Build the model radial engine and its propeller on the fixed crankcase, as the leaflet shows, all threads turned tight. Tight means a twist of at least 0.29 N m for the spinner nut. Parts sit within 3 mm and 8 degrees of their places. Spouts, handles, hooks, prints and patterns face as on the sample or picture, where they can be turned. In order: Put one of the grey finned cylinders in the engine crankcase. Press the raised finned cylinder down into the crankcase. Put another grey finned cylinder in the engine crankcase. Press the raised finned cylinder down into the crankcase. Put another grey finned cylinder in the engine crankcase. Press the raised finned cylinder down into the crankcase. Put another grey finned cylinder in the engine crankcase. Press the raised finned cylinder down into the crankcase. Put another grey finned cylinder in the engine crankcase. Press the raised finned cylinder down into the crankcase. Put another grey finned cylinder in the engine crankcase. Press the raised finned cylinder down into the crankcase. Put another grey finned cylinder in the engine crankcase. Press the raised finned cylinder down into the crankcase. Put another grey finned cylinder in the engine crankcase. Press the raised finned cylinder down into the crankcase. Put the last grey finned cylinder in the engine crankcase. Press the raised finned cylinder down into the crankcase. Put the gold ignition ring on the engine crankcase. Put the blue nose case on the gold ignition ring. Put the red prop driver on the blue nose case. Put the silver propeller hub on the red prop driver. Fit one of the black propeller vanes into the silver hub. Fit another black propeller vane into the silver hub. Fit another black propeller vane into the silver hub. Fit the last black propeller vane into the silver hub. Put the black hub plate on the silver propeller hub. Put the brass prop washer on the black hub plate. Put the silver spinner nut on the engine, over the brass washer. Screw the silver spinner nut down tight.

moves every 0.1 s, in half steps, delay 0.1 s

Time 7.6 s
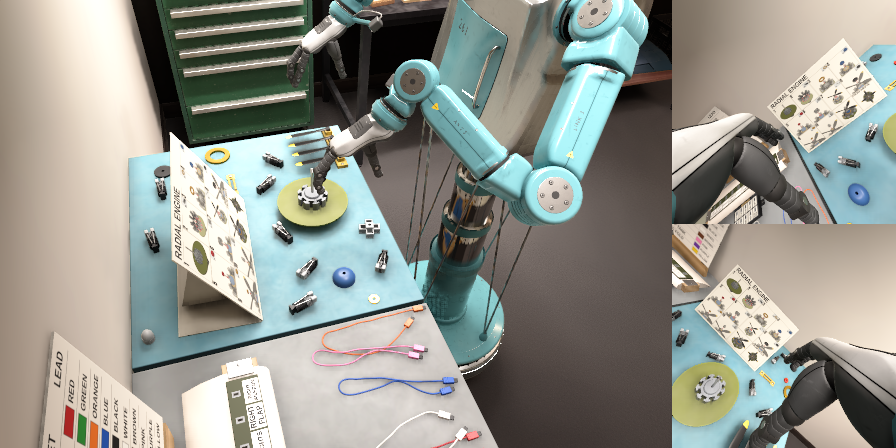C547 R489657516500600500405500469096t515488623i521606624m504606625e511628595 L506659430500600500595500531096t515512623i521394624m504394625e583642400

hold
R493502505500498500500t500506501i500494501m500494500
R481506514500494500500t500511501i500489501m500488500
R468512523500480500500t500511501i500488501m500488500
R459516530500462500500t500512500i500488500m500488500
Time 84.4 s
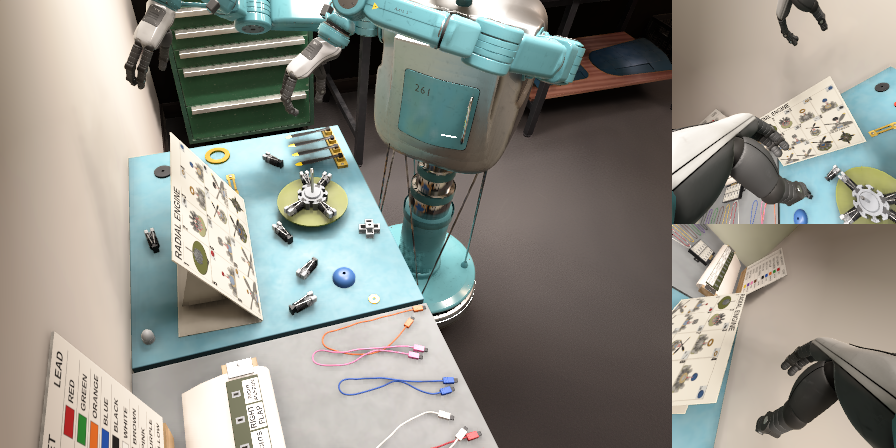C547 R402642492471596500470491405074t515502625i521591625m504591625e447640566 L483652483500600500580500560052t515487625i521420625m504420625e572616475

B495497505
B485491513
B475484522
B466479530
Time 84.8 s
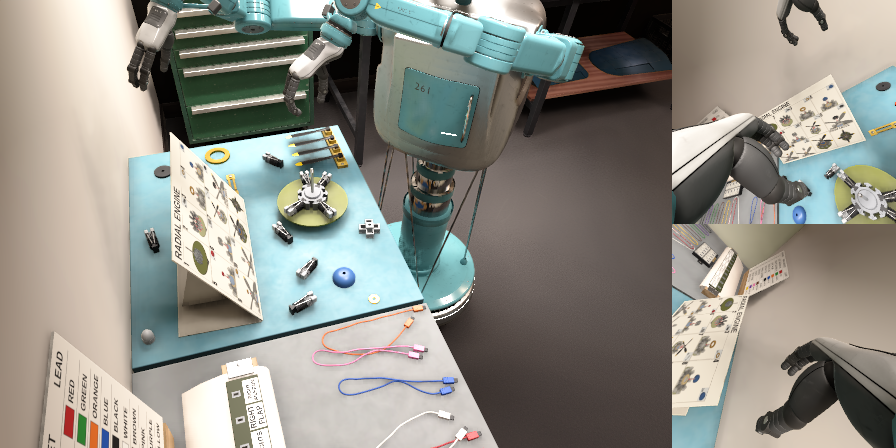C547 R404642492471596499472491404074t515502625i521591625m504591625e447641567 L485653484500600500579500562052t515487625i521420625m504420625e574616478

B459474537
B453469543
B449466547
B448466548
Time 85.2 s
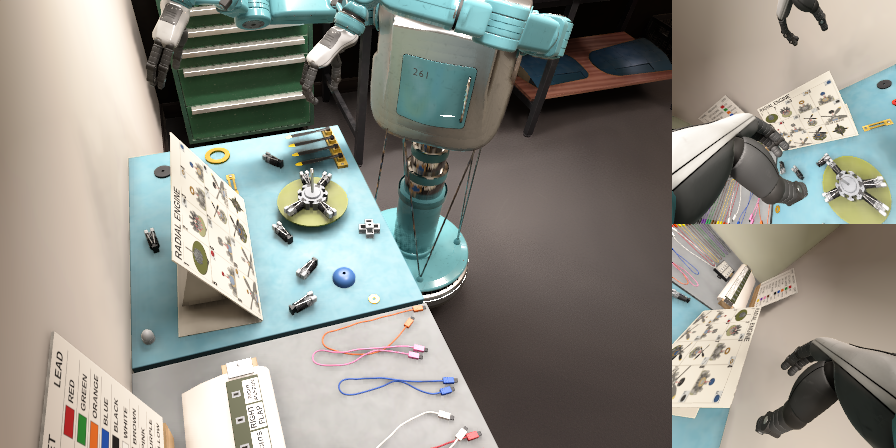C547 R411642494471596496484491402074t515502625i521591625m504591625e445641573 L493652496500600500571500571052t515487625i521420625m504420625e581616498

B448466547
B450467546
B455470542
B461474537
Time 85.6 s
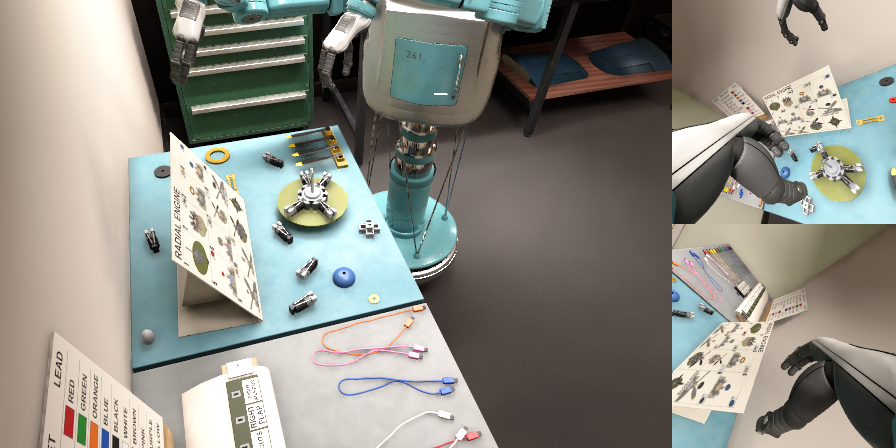C547 R420642498472596491499491400074t515502625i521591625m504591625e442641580 L501652512500600500560500580052t515487625i521420625m504420625e588616527

B468479530
B476485522
B486492512
B495496505
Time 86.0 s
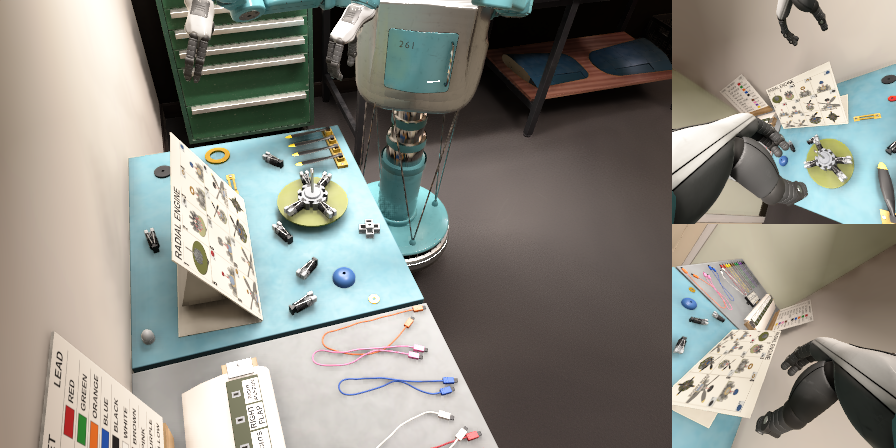C547 R425642500473596489507491401074t515502625i521591625m504591625e440641584 L504652521500600500553500585052t515487625i521420625m504420625e590616545

B498493506
B494483513
L496500502 B489472522
B485462530
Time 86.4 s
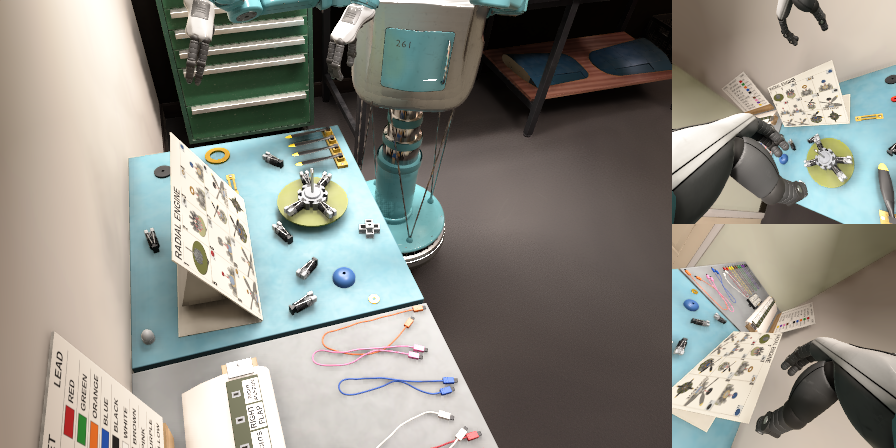C547 R425642497473596488510491401074t515502625i521591625m504591625e437641584 L503653521500600500550500587052t515487625i521420625m504420625e588616549

B482453536
B480447541
R498502500 B478443545
B478441546
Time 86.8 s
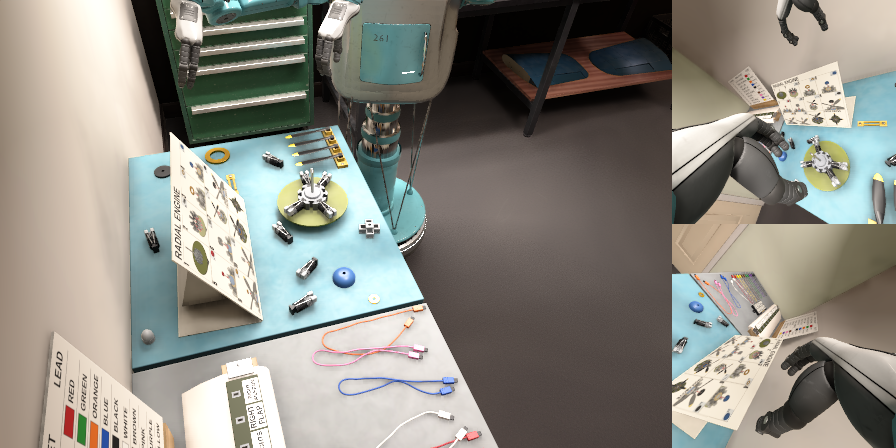C547 R420642492475596485522491403074t515502625i521591625m504591625e424641580 L495652525500600500539500592052t515487625i521420625m504420625e578616561

B478441546
B480443544
B481448541
B483454536
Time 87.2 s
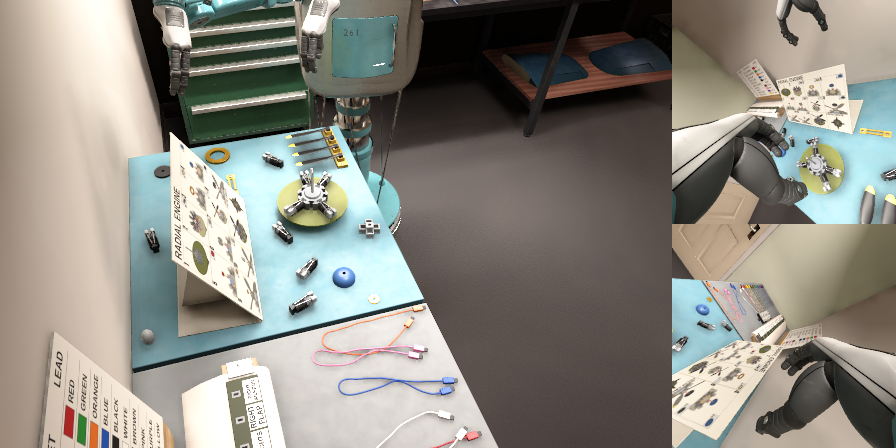C547 R416642486478596482535491407074t515502625i521591625m504591625e408641572 L485652528500600500526500597052t515487625i521420625m504420625e562616576

B486462530
B489472523
B493482515
hold
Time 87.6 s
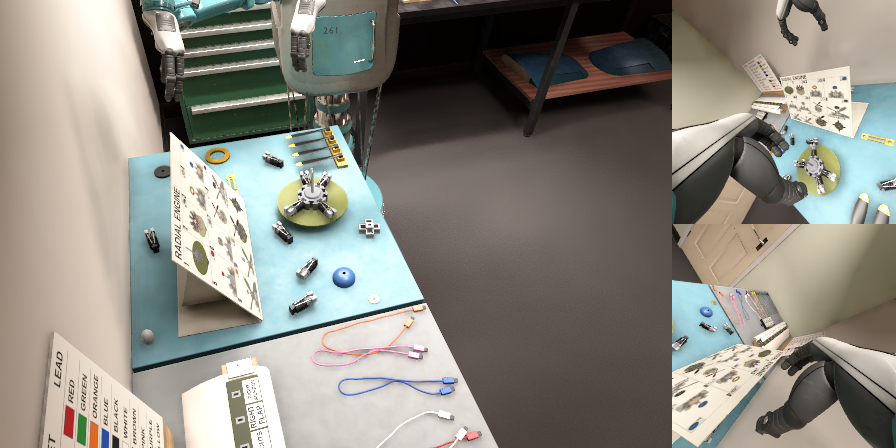C547 R414642481479596480543491410074t515502625i521591625m504591625e397641566 L480653529500600500518500598052t515487625i521420625m504420625e551616584

hold
hold
hold
hold
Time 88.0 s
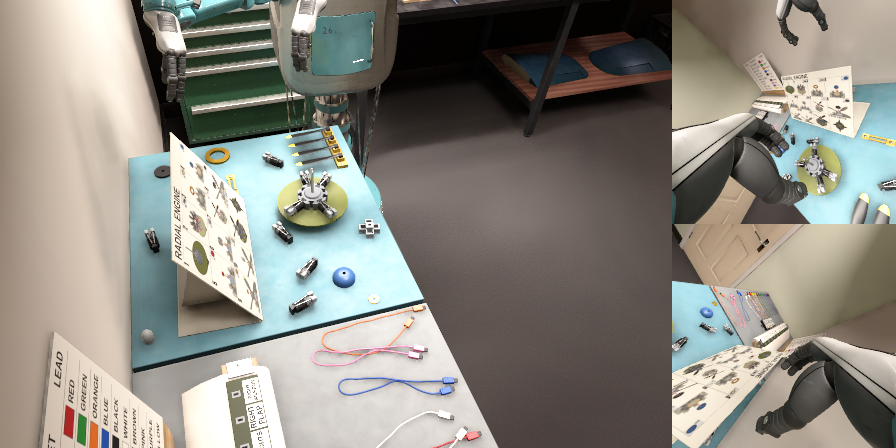C547 R415642480479596480544491410074t515502625i521591625m504591625e397641565 L480652529500600500517500599052t515487625i521420625m504420625e550616585

hold
hold
hold
R500510500e505514494 L500508500e501524492
R500524498e507536489 L500524498e502556480
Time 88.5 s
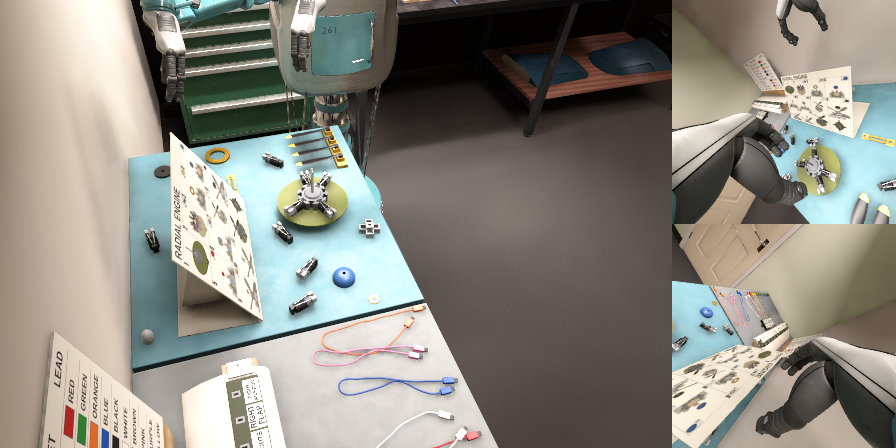C547 R414642480479596480543491410074t515502625i521591625m504591625e396641565 L480652529500600500517500599052t515487625i521420625m504420625e550616585

R502542496e507552485 L500542496e498580476
R503552494502500500500e506562484 L500552496502500500500e500588474
R500558498e505568486 L500556500e498590474
R500546500e503558488 L500546500e498572480
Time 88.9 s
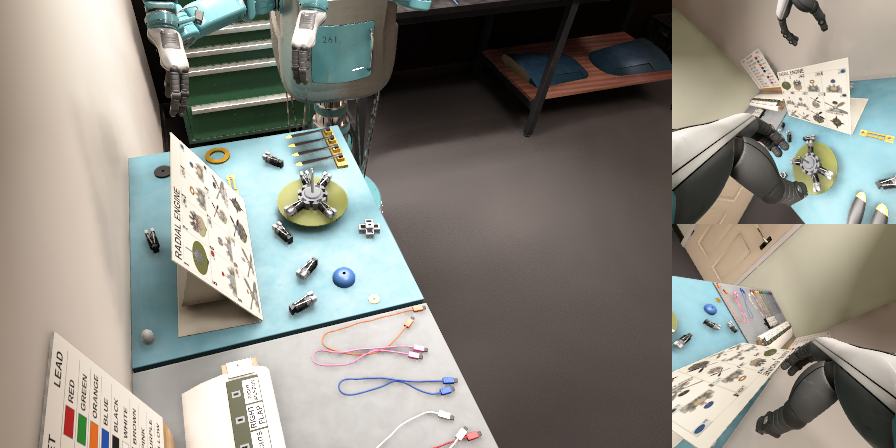C547 R415651480479596481544491410074t515502625i521591625m504591625e398651562 L480662529500600501517500599052t515487625i521420625m504420625e550631580

R500536500e501548490 L498538500e498560484
R498536502e501550488 L500538500e496562484
R498542500e501554488 L500542500e496568482
R500542500e501556488 L500542500e494570481
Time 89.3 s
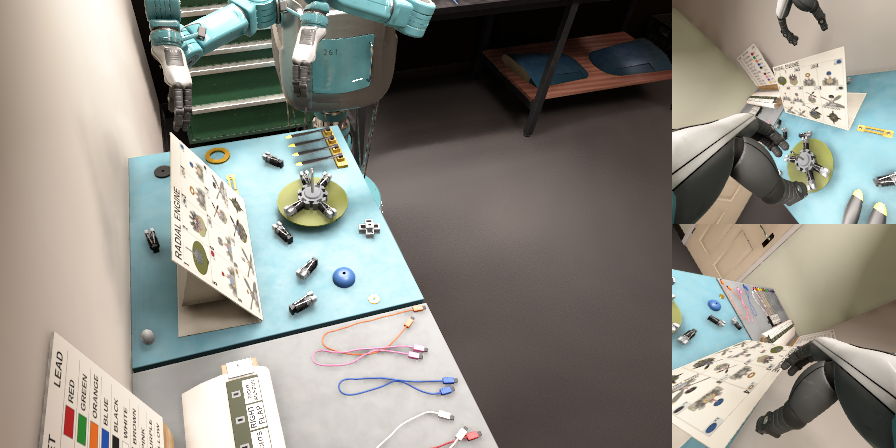C547 R414660480479596481543491410074t515502625i521591625m504591625e398663560 L480671529500600500517500599052t515487625i521420625m504420625e550646576

R500534502e504554484 L500536502e490570483
R500522504e506544484 L500522504498500500500e485562487
R500508504498500500500e507524489 L498508504e485540493
Le490516499
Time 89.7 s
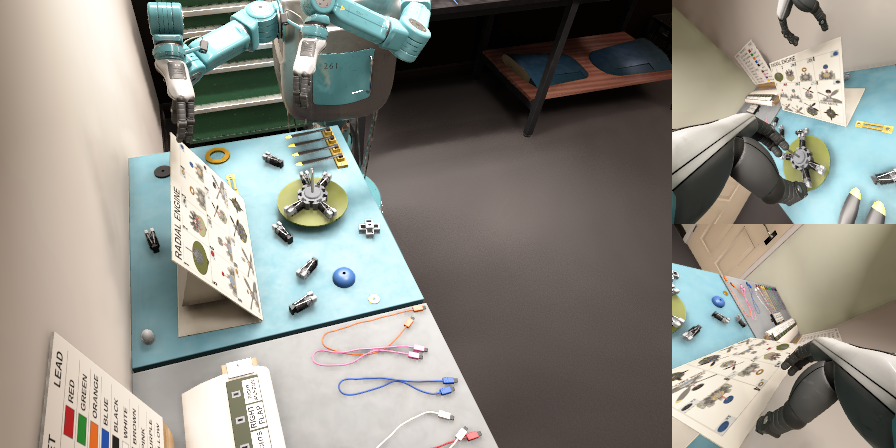C547 R414667480479596480543491410074t515502625i521591625m504591625e399674557 L480677529500600500517500599052t515487625i521420625m504420625e548660572

R500498502
hold
hold
hold
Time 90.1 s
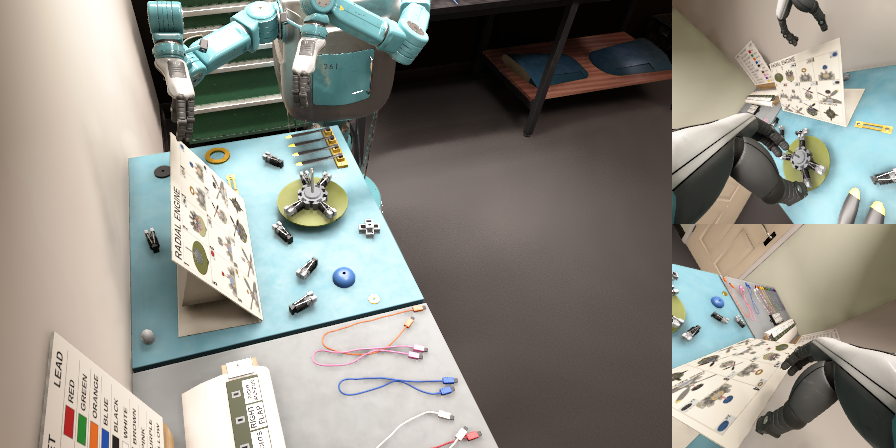C547 R414666480479596480544490410074t515502625i521591625m504591625e399675556 L480677529500600500517500599052t515487625i521420625m504420625e547662572

R481502490
R460502478
R433504462500498500500
R414506450500496500500
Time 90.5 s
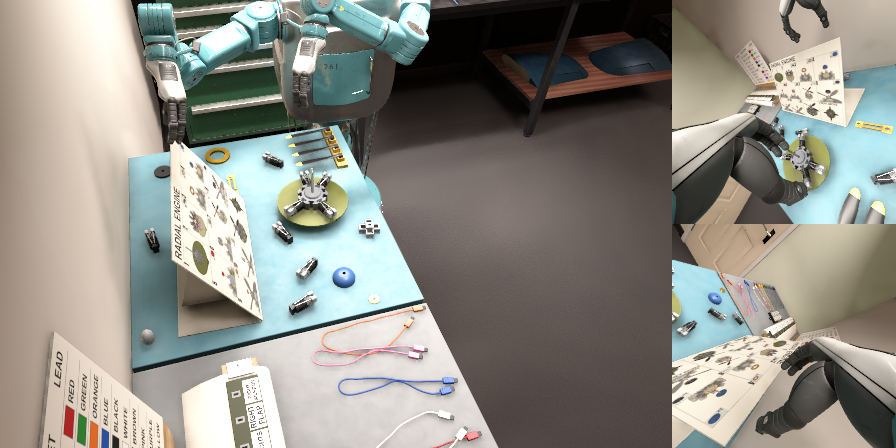C547 R409667477480596480544491411074t515502625i521591625m504591625e399674556 L480677529500600500517500599052t515487625i521420625m504420625e547662572

R409520447
R414540452500498502500
R439568466
R466590481
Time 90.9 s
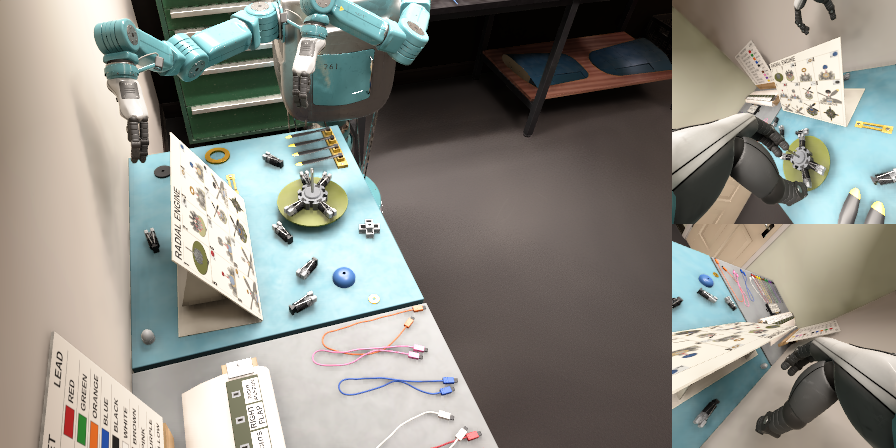C547 R391673467480596480546491412074t515502625i521591625m504591625e402666554 L480677529500600500517500599052t515487625i521420625m504420625e547662572

R485602491
R496604496
R500604500
R502604500
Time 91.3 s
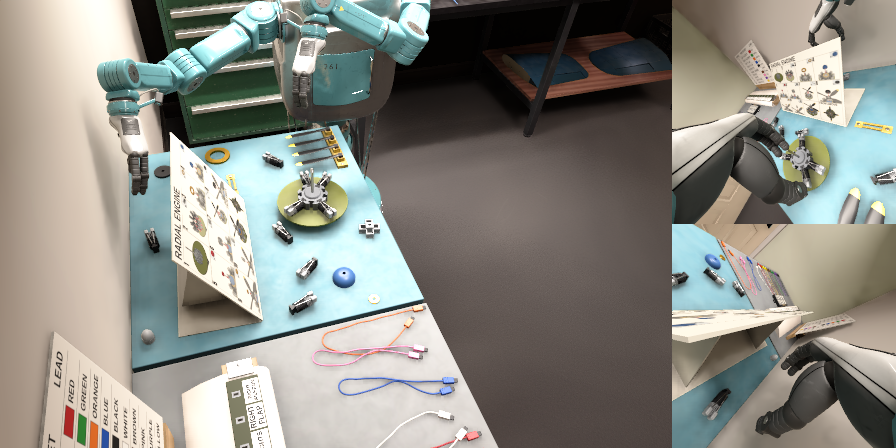C547 R388694465479596480546491411074t515502625i521591625m504591625e399677557 L480677529500600500517500599052t515487625i521420625m504420625e547662572

R502600500
R502596498
R504586498
R506576497
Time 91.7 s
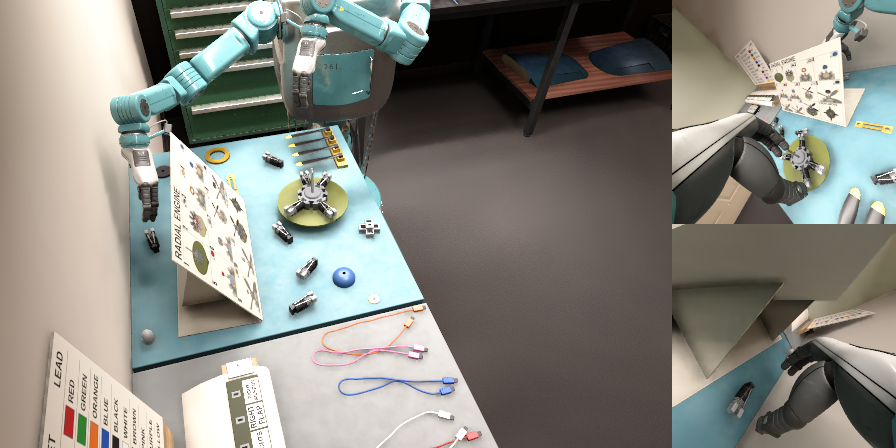C547 R388715465479596480546491411074t515502625i521591625m504591625e396689561 L480677529500600500517500599052t515487625i521420625m504420625e547662572

R506560497
R506546499
R504526500
hold
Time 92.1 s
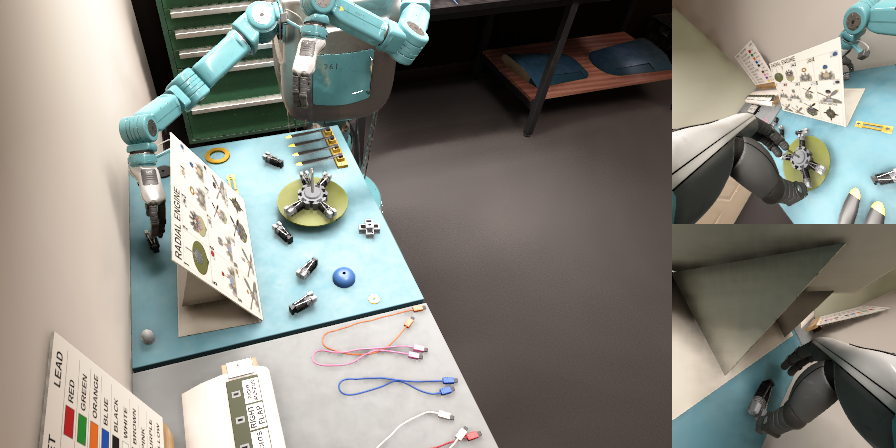C547 R390727464480596480546491411074t515502625i521591625m504591625e397695563 L480677529500600500517500599052t515487625i521420625m504420625e547662572

hold
hold
R497512494500498500500
R493526489
R493536489
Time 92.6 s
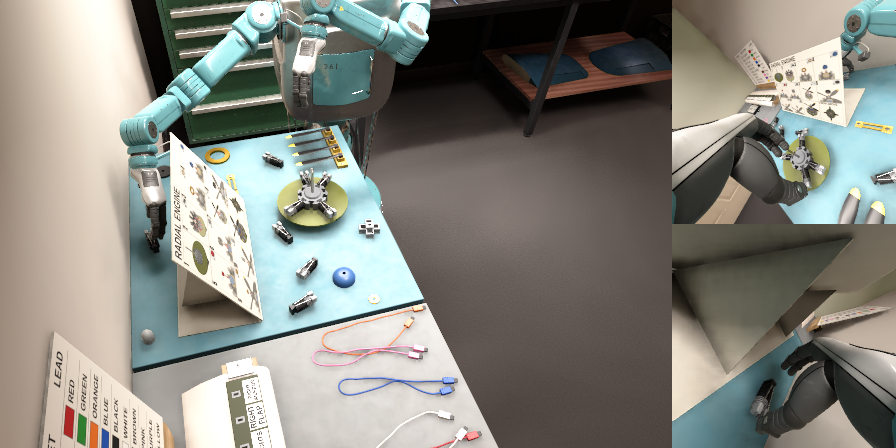C547 R389728464480596479546491412074t515502625i521591625m504591625e398696563 L480677529500600500517500599052t515487625i521420625m504420625e547662572

R491540491
R493534493
R495524493
R498512496
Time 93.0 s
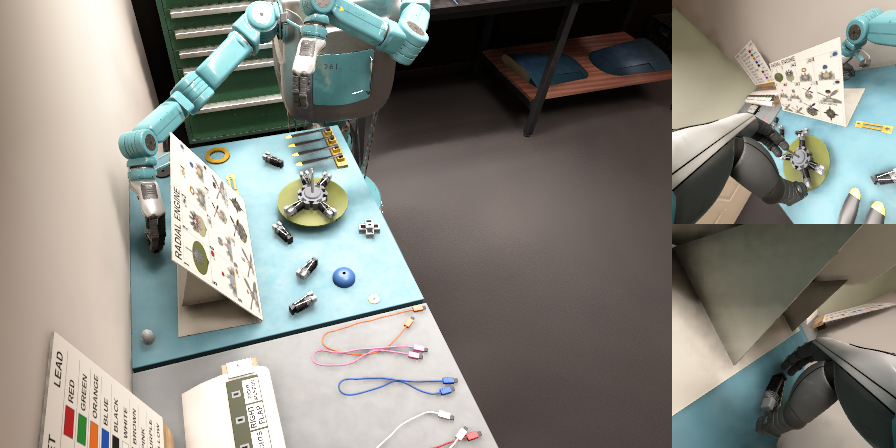C547 R388735462480596480546491412074t515502625i521591625m504591625e401696561 L480677529500600500517500599052t515487625i521420625m504420625e547662572

hold
hold
Ri500497500m500497500
Rt500506500i500495500m500495500
Rt500509500i500495500m500495500
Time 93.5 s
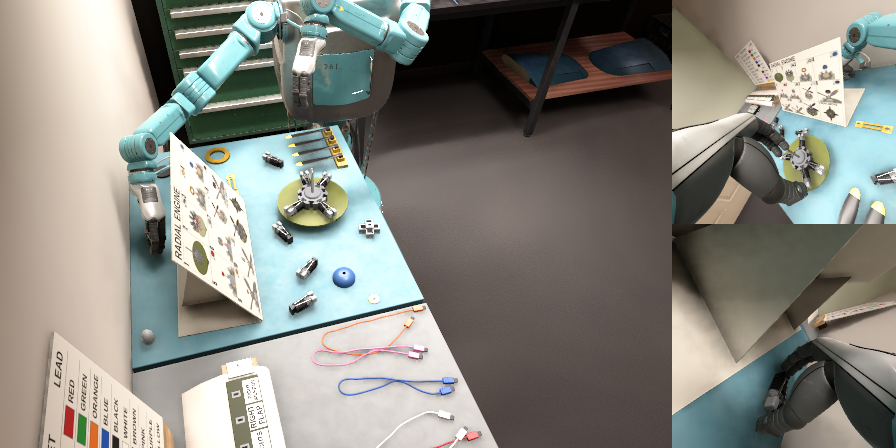C547 R388737461480596479546491412074t515502625i521591625m504591625e401696560 L480677529500600500517500599052t515487625i521420625m504420625e547662572

Ri500495500m500495500
Rt500502500i500496500m500495500
Rt500498500i500499500m500499500
Rt501514499i500491500m500496499
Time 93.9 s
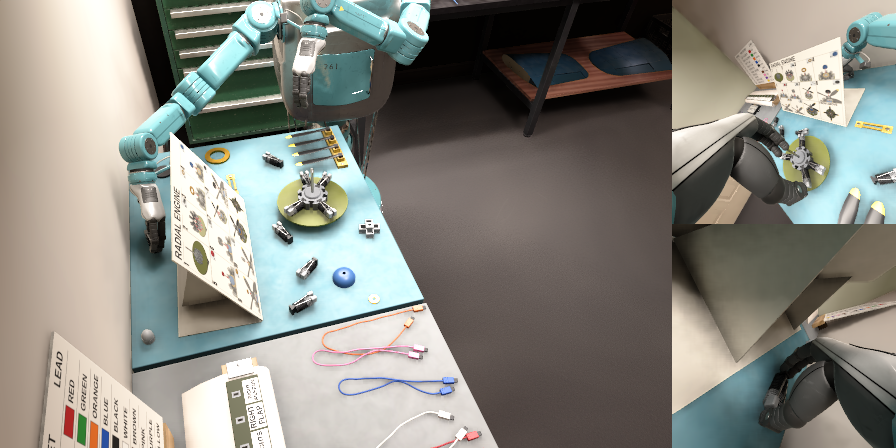C547 R388737461480596479546491412061t515509625i521585625m504585626e401696560 L480677529500600500517500599052t515487625i521420625m504420625e547662572

Rt502531495i500482498m500492498
R500498500t503541490i500474495m500488497
R500484500t502534492i499477496m500489498
R498470504t501527494i499484497m501483498
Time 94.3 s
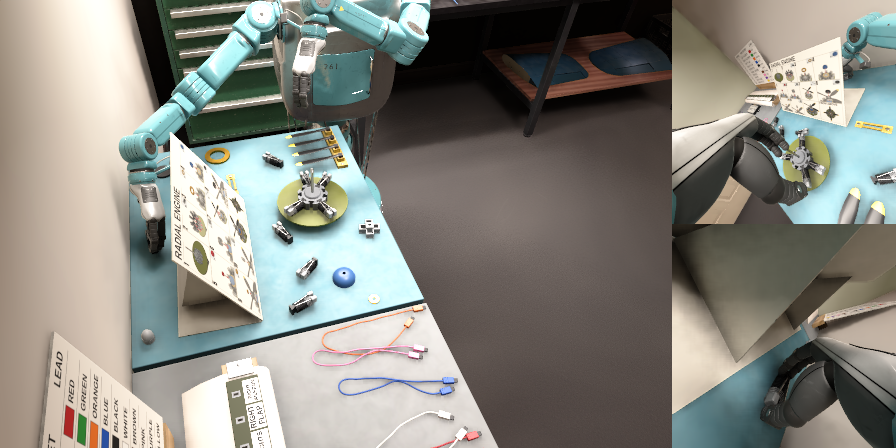C547 R388737461480596479546491412052t516515625i522577625m503587625e401696560 L480677529500600500517500599052t515487625i521420625m504420625e547662572

R494468520t500519497i499490499m501486499
R490476541t499512498i499494499m501489499e453506546
R481486569t499509499i499497500m501490499e430508576
R478490586t499507499i499499500m501492499
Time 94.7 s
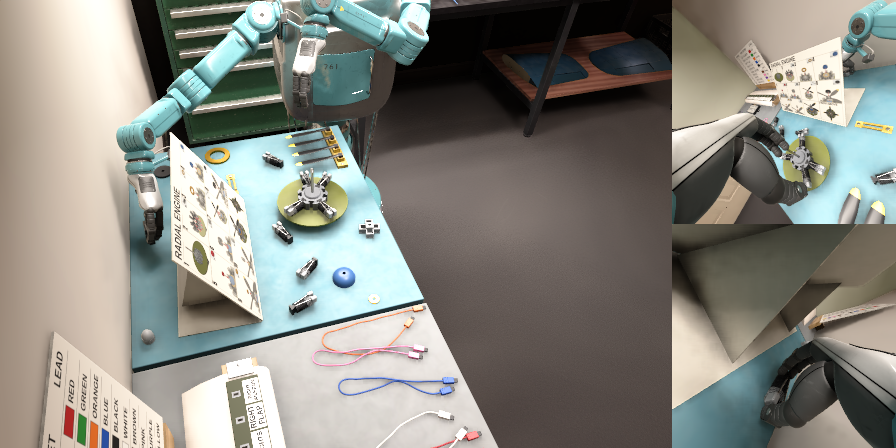C547 R386731466479596479546491412052t516514625i522577625m503586626e396696565 L480677529500600500517500599052t515487625i521420625m504420625e547662572

R480492584t499505499i499501500
R483494573t499504499i499502500m502493499e438464580
R486496567t499503500i500503500m501494499e451464574 L502500500
R494494566t499503500e466482565
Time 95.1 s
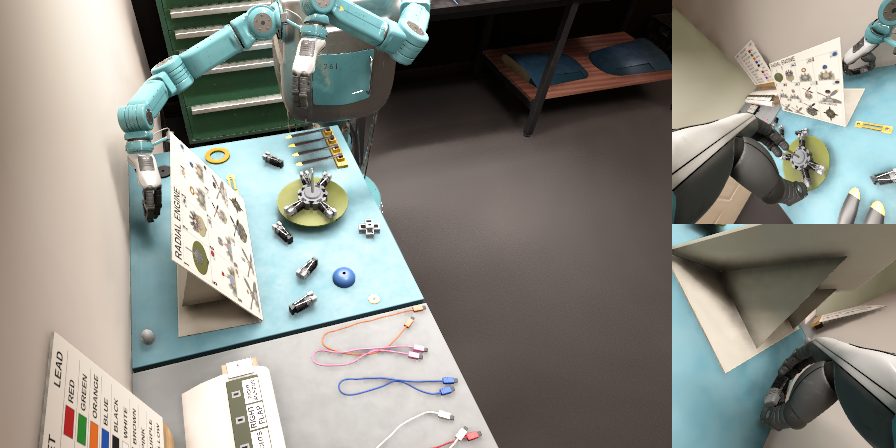C547 R382729483479596479546491412054t515512624i521577625m503585626e381694583 L480677529500600500517500599052t515487625i521420625m504420625e547662572

R502494564500498498500t499502500i500501500e482516561
R504496567502496500500e493534558
R515496572502494500500
R541496578502490500500m500496500
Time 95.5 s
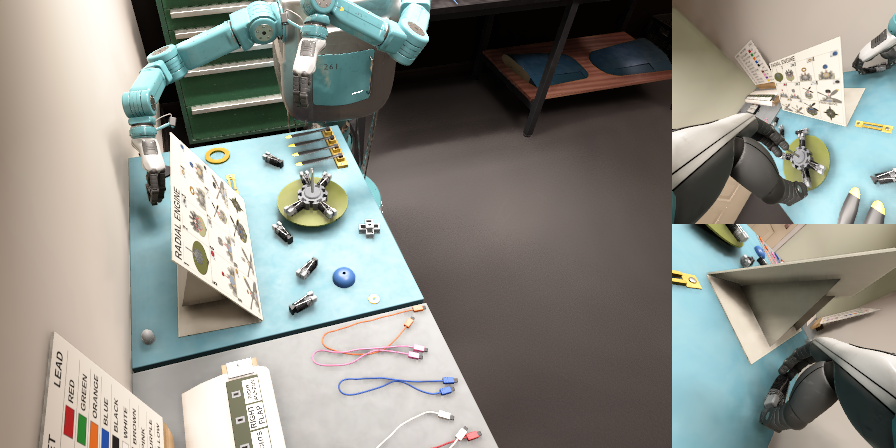C547 R382728496480596478548490413057t515510624i521579625m504584625e376695597 L480677529500600500517500599052t515487625i521420625m504420625e547662572

R565496575500486500500t500503500
R582498562500484500500
R594500549502482500500
R599502538502480500500
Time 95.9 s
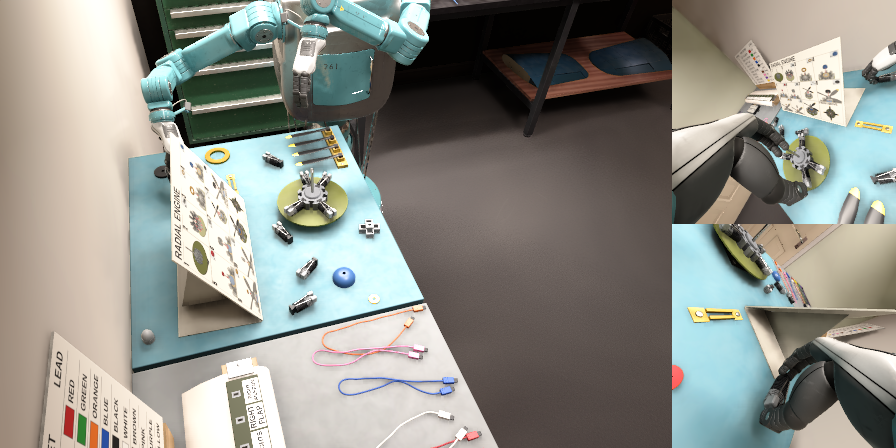C547 R394727511482595476556490418057t515510624i521579625m504584626e377704608 L480677529500600500517500599052t515487625i521420625m504420625e547662572

R602504528502476498500
R603504520502472498500
R603506512500468498500
R602508506500466498500
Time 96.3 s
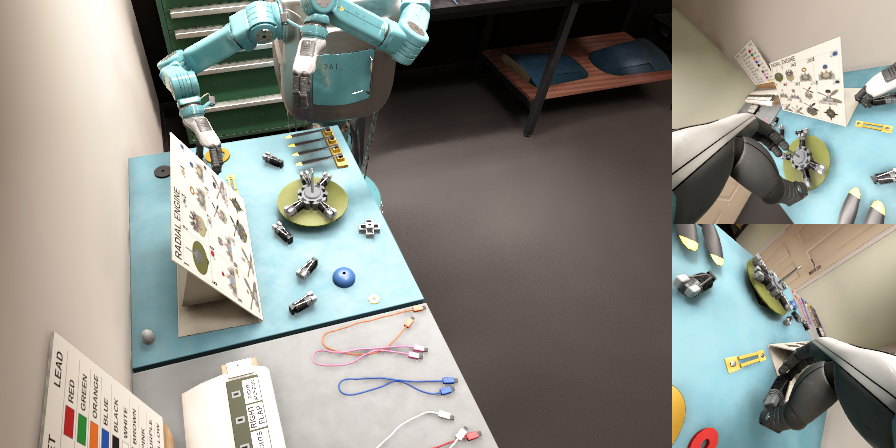C547 R416727518486596474569491428057t515510624i521579625m504584626e378705608 L480677529500600500517500599052t515487625i521420625m504420625e547662572

R598508501500466498500
R595506499500468500500
R580506500500474500500
R558504500500480498500
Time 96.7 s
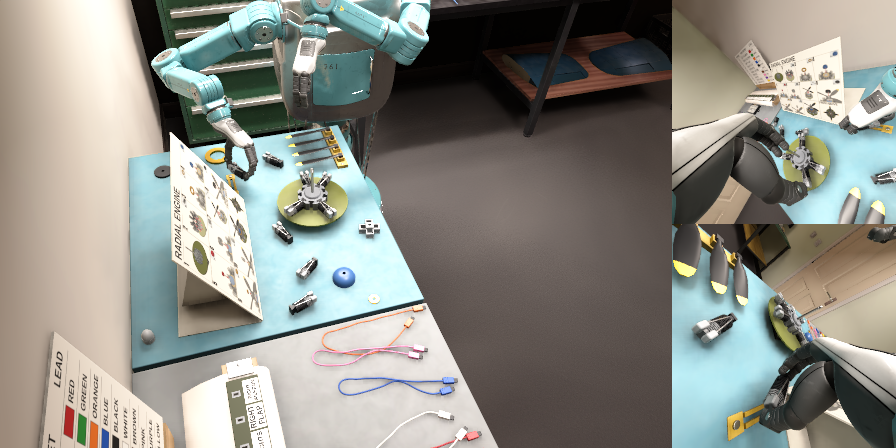C547 R437729519492596472584491447057t515510624i521579625m504584626e377698598 L480677529500600500517500599052t515487625i521420625m504420625e547662572

R534502499500488498500
R514502497500494498500
hold
hold
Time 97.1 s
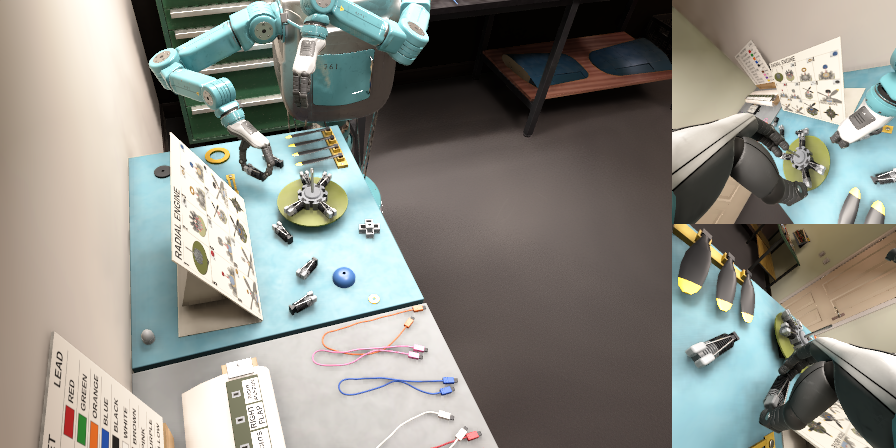C547 R446729519495596472589491455057t515510624i521579625m504584626e378696593 L480677529500600500517500599052t515487625i521420625m504420625e547662572

hold
R500512500504500498500
R498524498508500497500
R498530496508500497500
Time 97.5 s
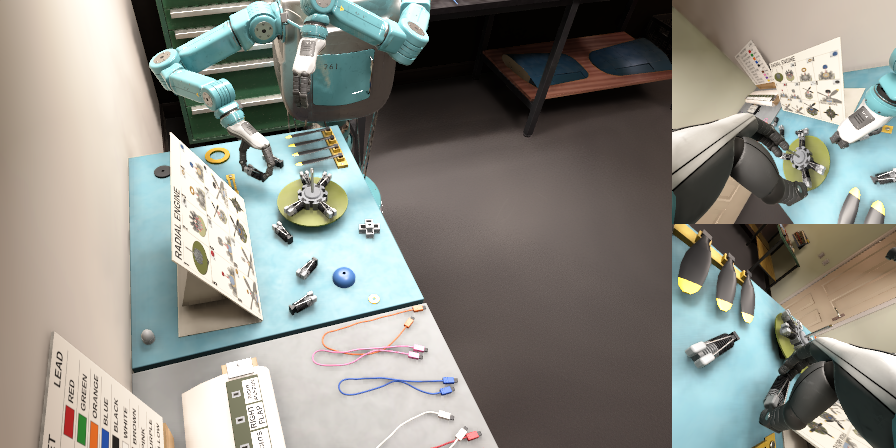C547 R446730519496596473589491455057t515510624i521579625m504584626e378697593 L480677529500600500517500599052t515487625i521420625m504420625e547662572

R498528498508500497500
R500520500
R500514500
R500508500
